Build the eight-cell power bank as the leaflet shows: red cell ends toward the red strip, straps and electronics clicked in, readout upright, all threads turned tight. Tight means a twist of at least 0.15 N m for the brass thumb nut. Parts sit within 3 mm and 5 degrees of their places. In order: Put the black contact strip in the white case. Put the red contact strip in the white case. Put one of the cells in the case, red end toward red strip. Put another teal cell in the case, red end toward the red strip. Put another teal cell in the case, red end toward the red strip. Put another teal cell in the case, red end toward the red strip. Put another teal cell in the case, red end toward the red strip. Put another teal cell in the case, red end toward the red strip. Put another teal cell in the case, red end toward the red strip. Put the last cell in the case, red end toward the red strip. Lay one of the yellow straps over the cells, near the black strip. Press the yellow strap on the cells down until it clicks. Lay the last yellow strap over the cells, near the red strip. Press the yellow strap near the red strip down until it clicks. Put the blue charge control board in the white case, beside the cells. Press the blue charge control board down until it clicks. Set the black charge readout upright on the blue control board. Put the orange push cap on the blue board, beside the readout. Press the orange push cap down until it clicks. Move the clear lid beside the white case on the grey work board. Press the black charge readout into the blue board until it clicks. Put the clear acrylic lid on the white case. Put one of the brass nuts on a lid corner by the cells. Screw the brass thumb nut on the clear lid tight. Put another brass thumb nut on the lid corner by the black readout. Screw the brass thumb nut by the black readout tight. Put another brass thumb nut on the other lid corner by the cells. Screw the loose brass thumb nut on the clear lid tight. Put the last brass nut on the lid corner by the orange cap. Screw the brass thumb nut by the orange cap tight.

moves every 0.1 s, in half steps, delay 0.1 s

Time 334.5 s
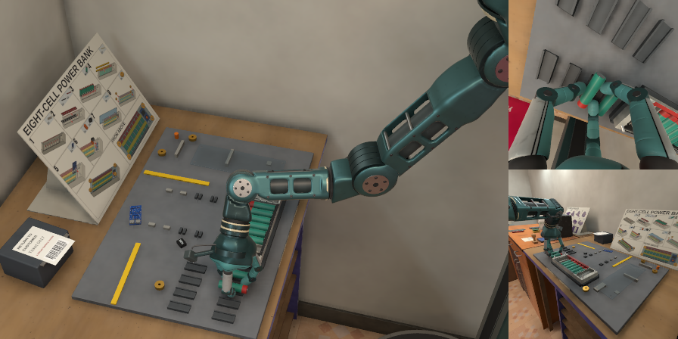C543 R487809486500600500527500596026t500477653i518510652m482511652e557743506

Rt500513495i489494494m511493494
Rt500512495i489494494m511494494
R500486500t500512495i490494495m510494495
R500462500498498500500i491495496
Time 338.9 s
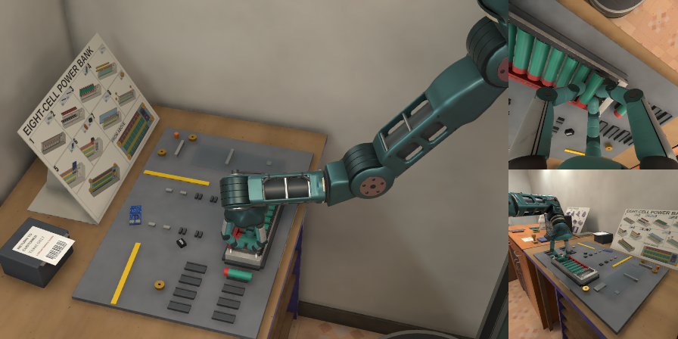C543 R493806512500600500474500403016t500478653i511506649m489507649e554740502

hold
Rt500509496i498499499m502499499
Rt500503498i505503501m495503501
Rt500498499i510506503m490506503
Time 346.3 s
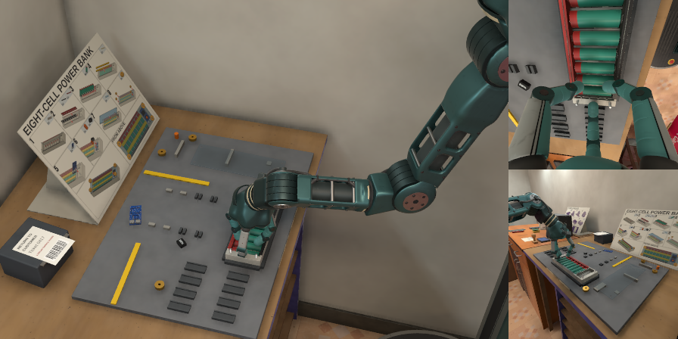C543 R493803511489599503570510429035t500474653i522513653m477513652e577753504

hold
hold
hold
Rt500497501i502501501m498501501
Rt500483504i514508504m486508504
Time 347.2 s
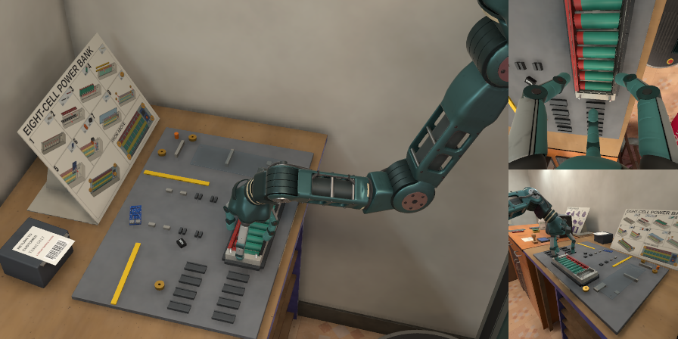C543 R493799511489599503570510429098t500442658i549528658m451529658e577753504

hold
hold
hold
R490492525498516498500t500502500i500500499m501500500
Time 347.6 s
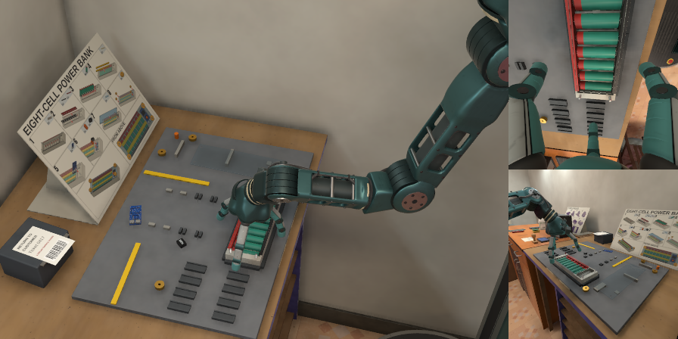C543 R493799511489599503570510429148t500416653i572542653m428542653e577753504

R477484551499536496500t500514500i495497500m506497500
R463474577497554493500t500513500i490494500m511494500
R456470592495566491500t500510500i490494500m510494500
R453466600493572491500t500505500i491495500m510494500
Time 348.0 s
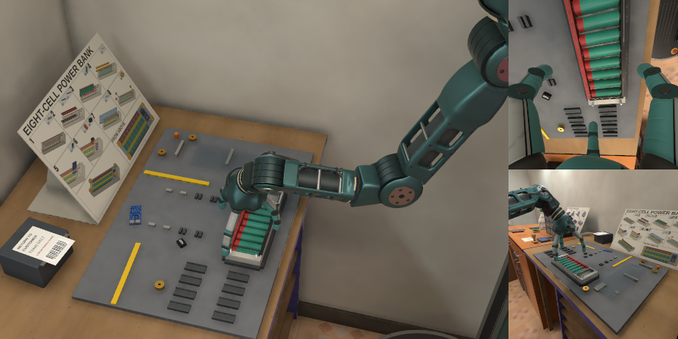C543 R489796520493600504553507416136t500427653i568539653m433539653e568749506

R455468598495570493500t500504500i491495500m510494500
R466472583495558495500t500504500i491495500m510494500
R476478561496544497500t500505500i491495500m510494500
R488488533498524498500t500507500i491495500m510494500
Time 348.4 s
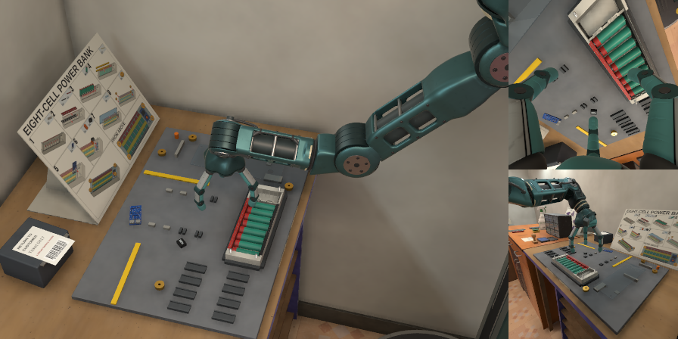C543 R480790539499600501508501400113t500433653i556532653m445531653e548735514

Rt500508500i490494500m510494500
R500500498t500508500i490494500m510494500
Rt500508500i490494500m510494496
Rt500508500i490494495m510494491
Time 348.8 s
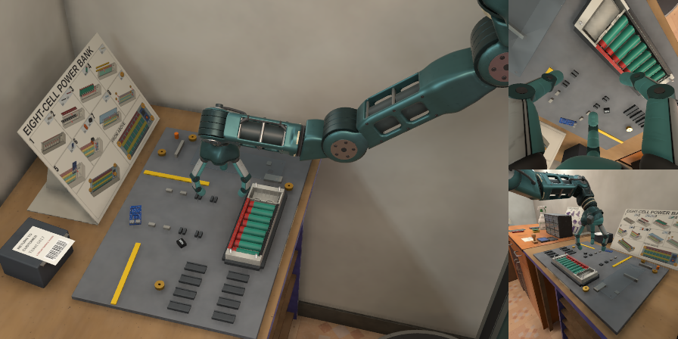C543 R479789544500600500497500400090t500441653i545526653m457525653e543730517

Rt500508499i490494490m510494487 B503500503
Rt500509499i490494486m510494487 B512500512
Rt500512494i490494488m510494492 B526501526
R494504499t500512490i490494492m509495496 B541501541
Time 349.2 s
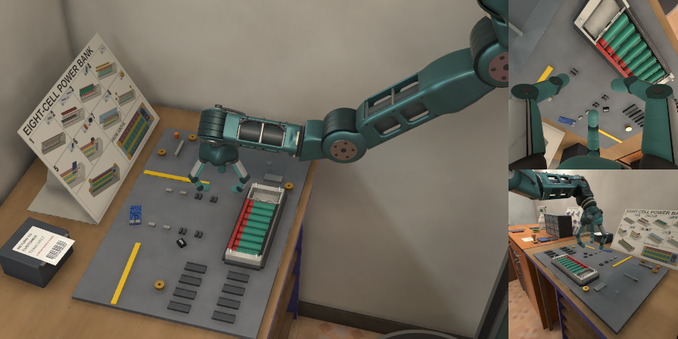C543 R477788542500600500498500400063t500451652i532518644m470517640e542730516

R488506498t500511487i491495497m502499499 B552502552
Rt500511489i495497499m504498500 B559503559
Rt500510493i497498500m502499500 B562504563
R501500496t500508497 B561503560
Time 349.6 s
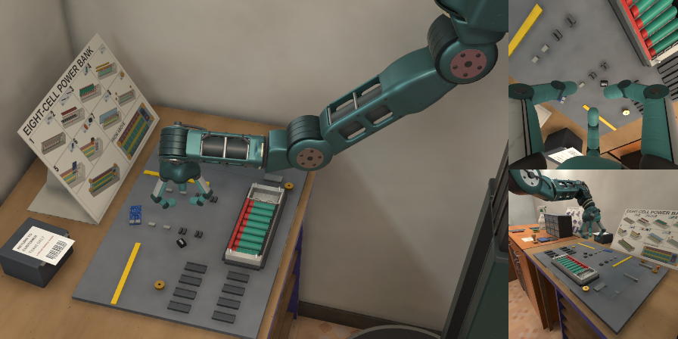C543 R453789526500600500512500401040t500466640i522513637m477513637e521730509

Rt500506499 B555503554
Rt500494503i498499499m502499499 B546502546
Rt500498500i495497497m505497497 B535502535
R506498503t500503499i499500500m501500500 B520501519
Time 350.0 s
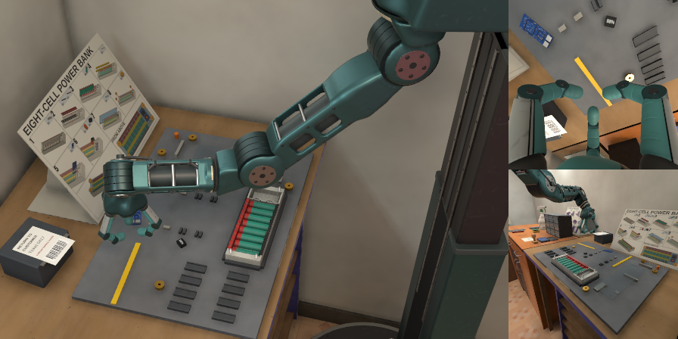C543 R428789502500600500528500404033t500474637i520512637m479512637e499730497

R505496505i501501501
Rt500505499
hold
hold
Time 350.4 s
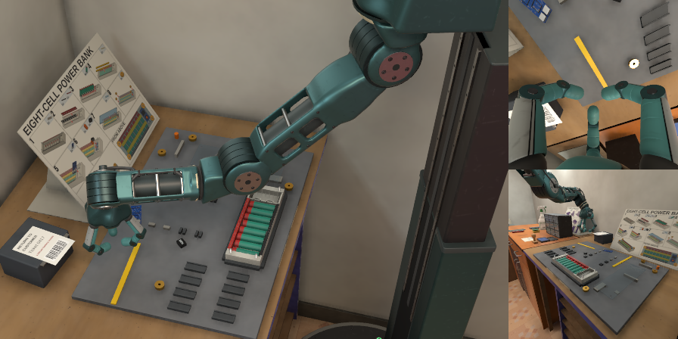C543 R423789498501600500531500405030t500476636i520511636m480511636e494730495

hold
hold
R496506499 B500500500
R502514500e500516500
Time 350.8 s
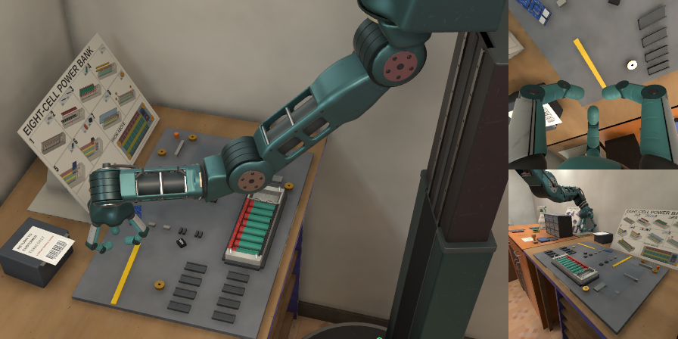C543 R424789498500600500531500405030t500476636i520512637m480511637e494730495

R504530501e500534500
R504544501e500546500
R498548500e500544500
R496542499e500544500
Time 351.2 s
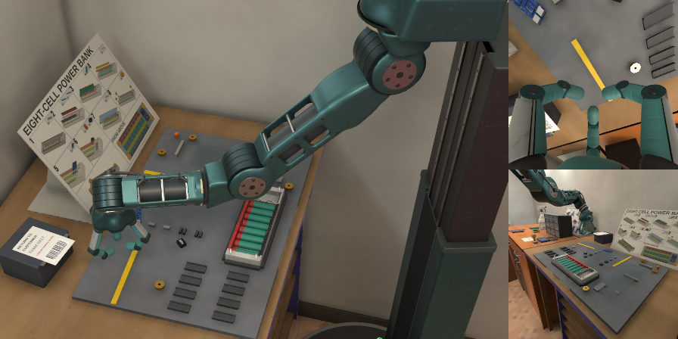C543 R425794498500600500531500405030t500476636i520512637m480511637e494735495

R498528500e500532500
hold
hold
hold
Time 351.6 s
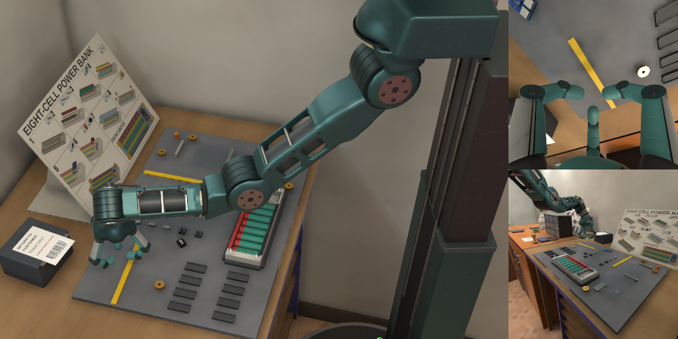C543 R424801498500600500531500405030t500476636i520512637m480511637e494742495

hold
hold
R500506500
R502510500
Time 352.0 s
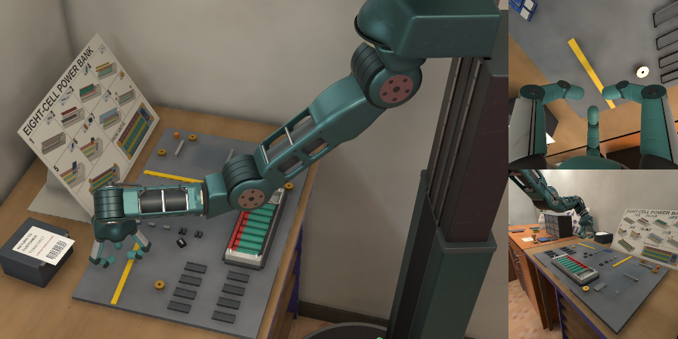C543 R424801498500600500531500405030t500476636i520512637m480511637e494742495

R502510500
R500508500
hold
hold
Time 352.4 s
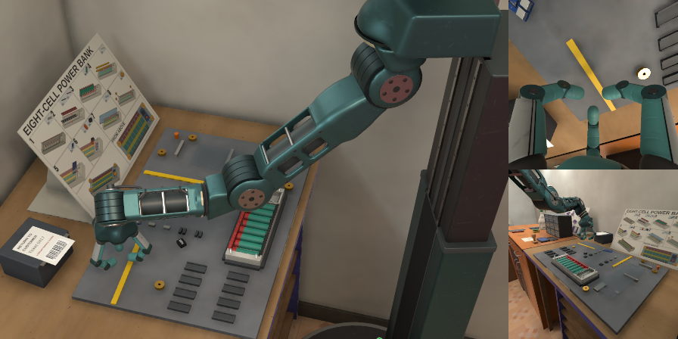C543 R424802498500600500531500405030t500476636i520512637m480511637e494742495

hold
hold
R500526498
R501552496500498500500
R501562496
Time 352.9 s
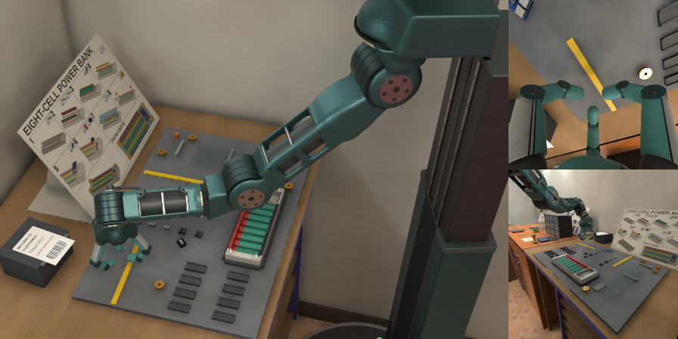C543 R424804498500600500531500405030t500476636i520512637m480511637e494741495

R498554498
R498532498
hold
hold
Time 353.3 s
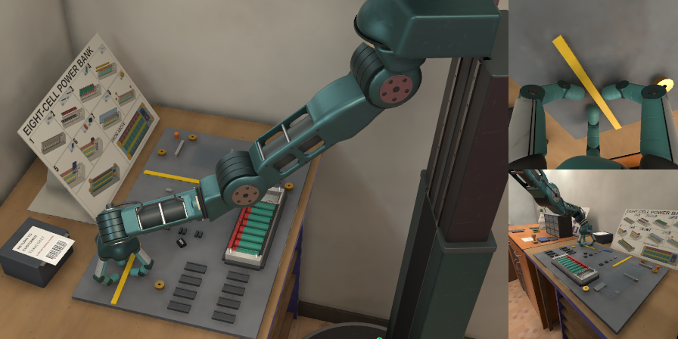C543 R424815497501600500532500405030t500477636i520512637m480511636e491738494

hold
Rt500505500i496498500m504498500
Rt500510500
Rt500504500i496497500m504498500
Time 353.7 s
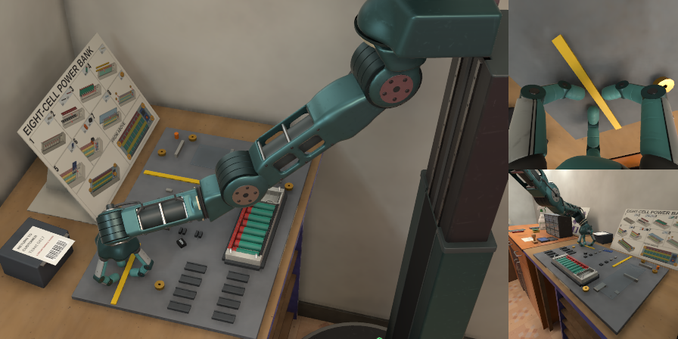C543 R424815497500600500532500405026t500479636i519511636m481511636e491738494

Rt500503500i496497500m504498500
Rt500503500i496498500m504498500
Rt500503500i496498500m504498500
R500502502t500499499i499499499m501499499
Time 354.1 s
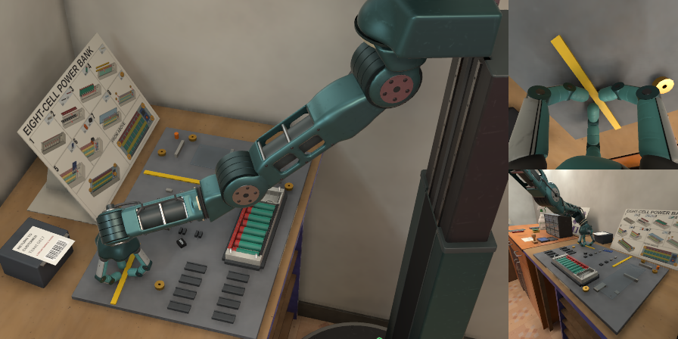C543 R424815497500600500532500405016t500484637i515509637m486508636e491738494

Rt500500498i497498497m502499497
hold
Rm502499498
hold
Ri497498499
hold
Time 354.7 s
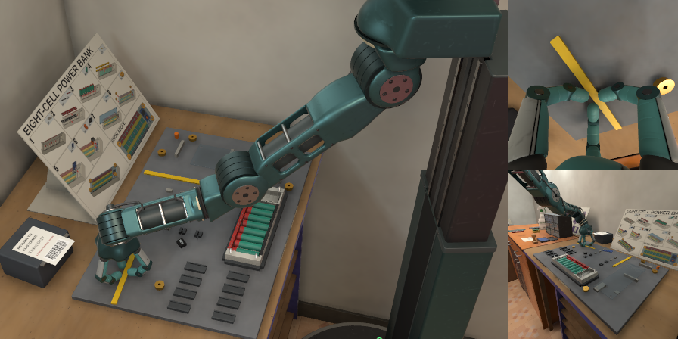C543 R424815497500600500532500405016t500484635i515509635m486508635e491738494

R500490500
R500474500
R508454503m502499499
R521434508
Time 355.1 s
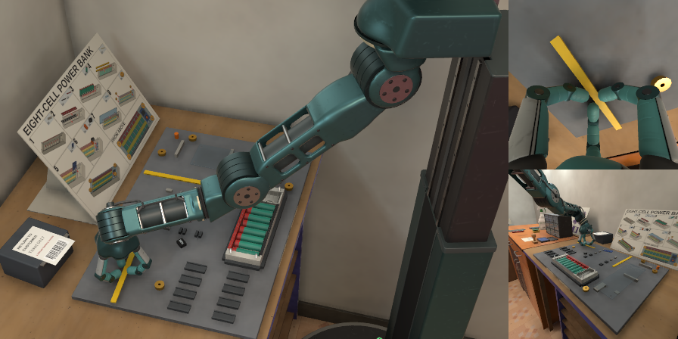C543 R424813497500600500532500405016t500484635i515509636m486508635e492740494

R548438518500502500500
R580464530
R603490540500502498500
R610500543500502498500
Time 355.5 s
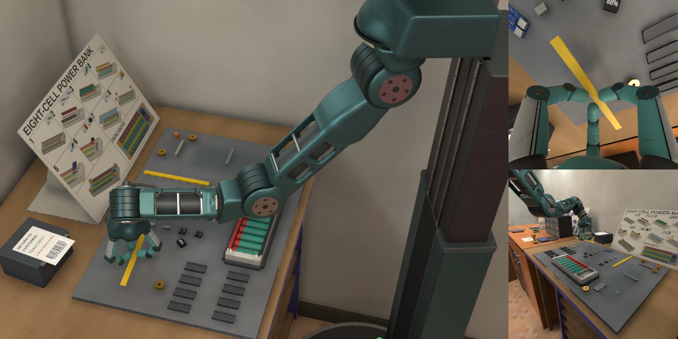C543 R433802501500600500531500405016t500484635i515509636m486508635e503751497

R608500543500504498500
R608502543
R607502540500502498500
R609502541500504498500
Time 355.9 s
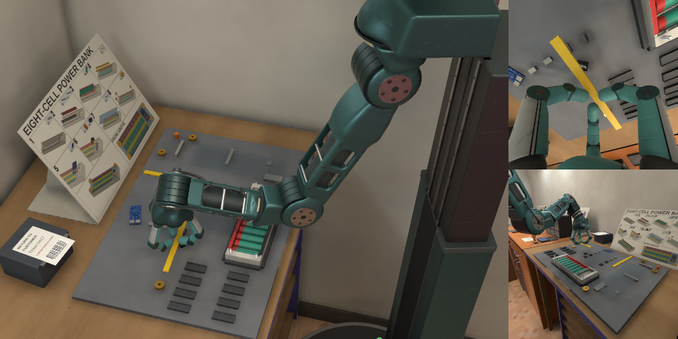C543 R456801510500600500530500404016t500484635i515509636m486508635e523764503

R608500543
R606500542500502500500
R605500540500502500500
R603500540
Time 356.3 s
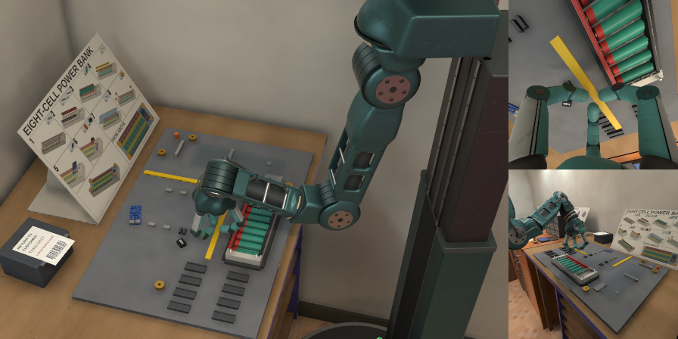C543 R478801518500600500528500404016t500484635i515509636m486508635e544770507

R593500536500502498500
R574500529500502498500
R546506518
R519518507
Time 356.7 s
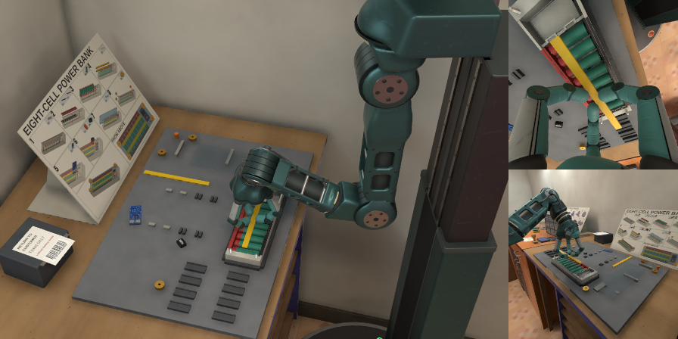C543 R498801526499600499526500403016t500484635i515509636m486508635e563771508

R504522501
R498518500
hold
R500504500
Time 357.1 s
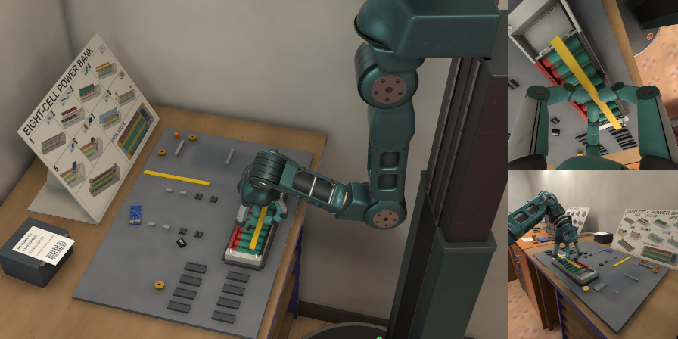C543 R500805527500600500526500403016t500484635i515509636m486508635e567770508

hold
hold
hold
R500508498500504500500
R502516498500506500500
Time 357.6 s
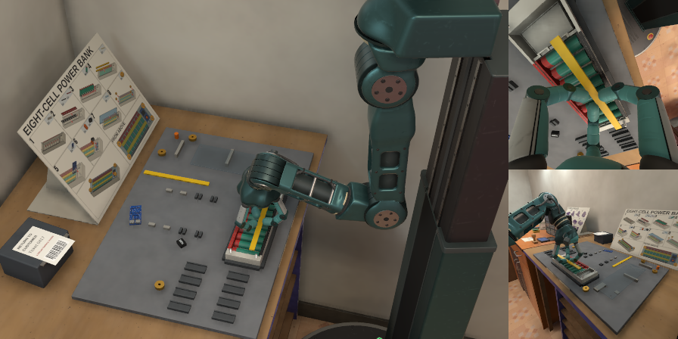C543 R500805527500600500526500403016t500484635i515509636m486508635e567770508

R502518498
R502516498500502500500
hold
hold
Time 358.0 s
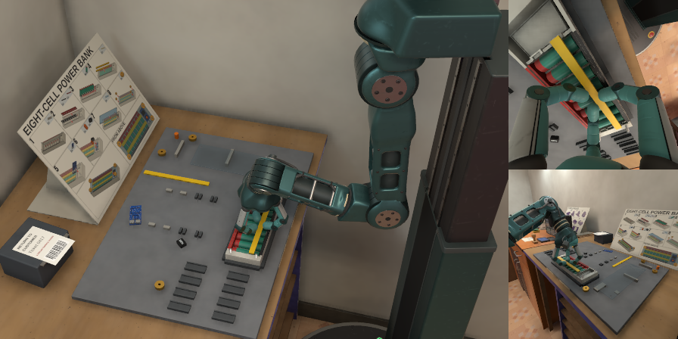C543 R501809526500600500523500403016t500484635i515509636m486508635e568770508

R500500500
Ri498499499m501499499
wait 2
Rt500499500m501500500
Rt500497501i501500500m498501501
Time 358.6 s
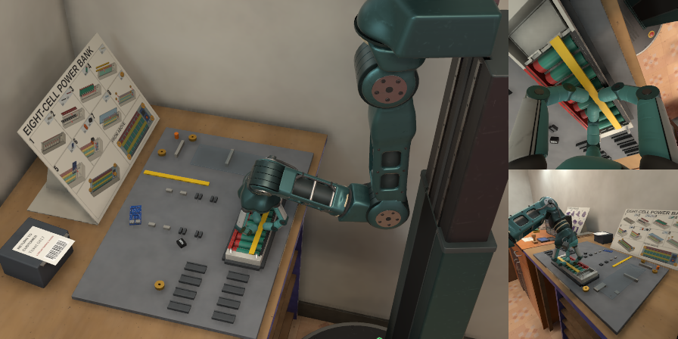C543 R501809526500600500523500403016t500484635i515509636m486508635e568770508

Rt500495501i503502500m496503501
Rt500495501i504502501m495503501
Ri504502501
Ri503502501
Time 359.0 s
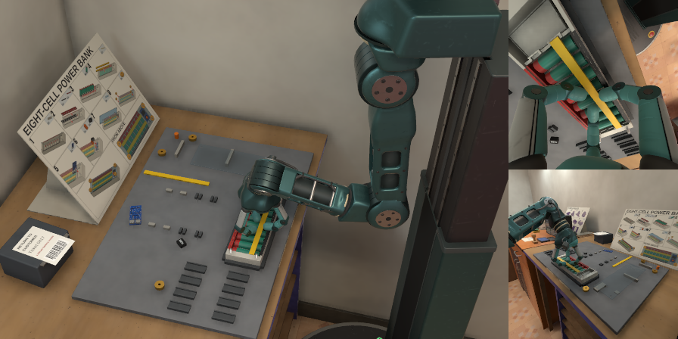C543 R501809526500600500523500403023t500479636i516509636m483510636e568770508

Ri503502501
Ri503502501
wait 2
R502496500i503502502
R506484499
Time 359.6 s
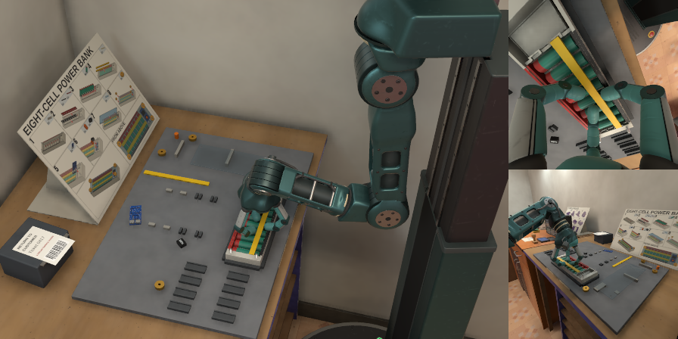C543 R501809526500600500523500403027t500478637i519511636m481511637e568770508

R508480499i502501501
Ri499499500
Ri498499499
hold
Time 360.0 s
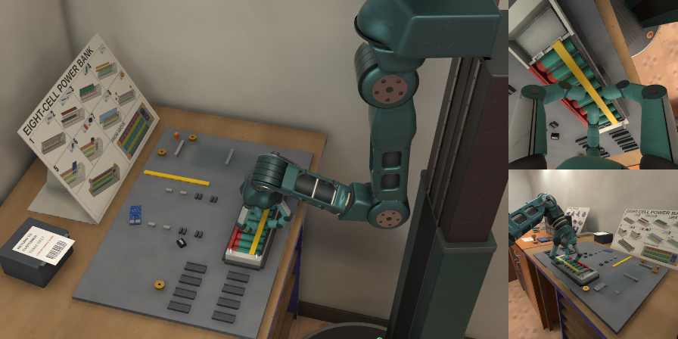C543 R502806526500600500523500403028t500478637i520512637m481511637e568770508

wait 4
Rt500505500i496497500m505497500
hold
hold
Rt500504500i496497500m505497500
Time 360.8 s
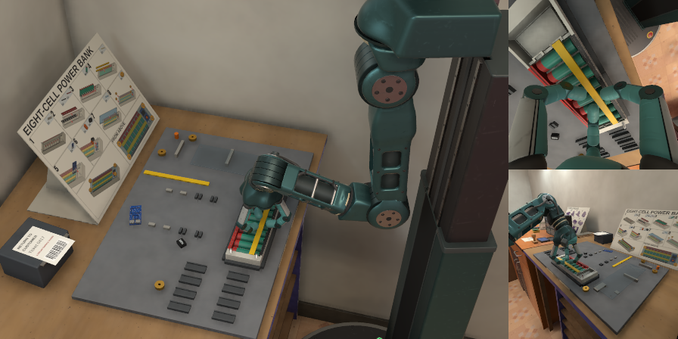C543 R502806526500600500523500403021t500481637i517510637m484509637e568770508

Rt500504500i496497500m505497500
Rt500504500i496497500m505497500
Rt500504500i495497500m505497500
Rt500504500i495497500m505497500
